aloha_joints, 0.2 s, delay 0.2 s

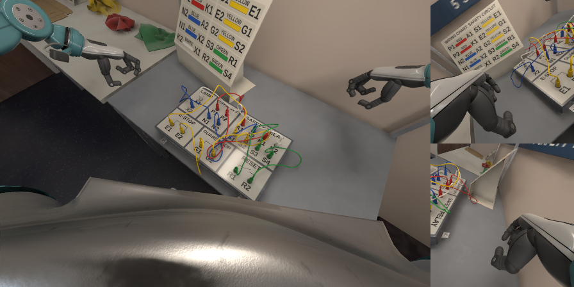R joints 42 61 -17 93 85 -78 -14, 504 -378 1008, -8 15 -98, 87 50 0, 9, tips 18 30 107, 18 64 108, 6 43 74. L joints 92 76 -89 95 110 -54 -20, 492 361 1005, -10 -14 -99, -82 58 0, 32, tips 15 -14 108, 16 -79 109, 6 -44 74. Torso joints 320. Base. Camera 125 9 1354, 44 6 -90, 14 -99 0
[1.602, 1.324, -1.547, 1.662, 1.917, -0.948, -0.348, 0.33, 0.015, -0.014, 0.108, 0.016, -0.079, 0.109, 0.006, -0.044, 0.074, 0.727, 1.060, -0.297, 1.619, 1.485, -1.357, -0.238, 0.09, 0.018, 0.030, 0.107, 0.018, 0.064, 0.108, 0.006, 0.043, 0.074, 0.320, 0.000, 0.000, 0.000]

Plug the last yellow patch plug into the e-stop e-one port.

[1.621, 1.326, -1.561, 1.615, 1.904, -0.938, -0.301, 0.34, 0.015, -0.014, 0.108, 0.015, -0.080, 0.109, 0.006, -0.043, 0.075, 0.728, 1.060, -0.297, 1.619, 1.485, -1.357, -0.238, 0.09, 0.018, 0.030, 0.107, 0.017, 0.064, 0.108, 0.006, 0.043, 0.074, 0.320, 0.000, 0.000, 0.000]
